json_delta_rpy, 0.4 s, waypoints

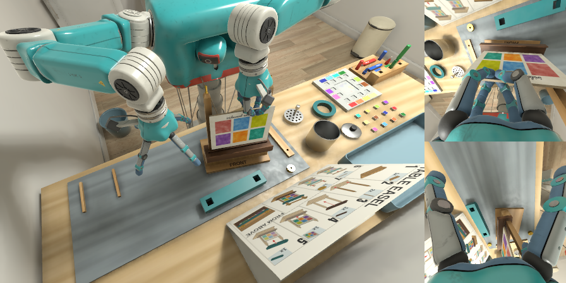R 476 -291 225, 0 0 -100, -56 83 0, 126, tips 0 -90 112, 98 0 107, 0 90 113, -99 0 106. L 473 -43 248, 12 12 -99, 58 -82 -3, 3, tips 0 8 122, 9 0 122, 0 -8 123, -9 0 122. Base. Camera 772 -273 646, -52 19 -83, 37 93 -2

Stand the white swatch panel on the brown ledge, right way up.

{"right": {"position": {"x": 1.1, "y": 0.4, "z": -0.7}, "index": {"index_x": 0.6, "index_y": 0.0, "index_z": -0.6}, "middle": {"middle_x": 0.0, "middle_y": 0.5, "middle_z": 0.0}, "ring": {"ring_x": 0.1, "ring_y": 0.0, "ring_z": 0.1}}, "left": {"position": {"x": -6.3, "y": 0.4, "z": -2.0}, "rotation": {"roll": -0.1, "pitch": 0.2, "yaw": -0.1}, "grip": 0.00, "thumb": {"thumb_x": 0.0, "thumb_y": -22.0, "thumb_z": -16.6}, "index": {"index_x": -33.0, "index_y": -2.0, "index_z": -29.0}, "middle": {"middle_x": 0.0, "middle_y": 35.0, "middle_z": -32.0}, "ring": {"ring_x": 30.0, "ring_y": -2.0, "ring_z": -25.0}}}
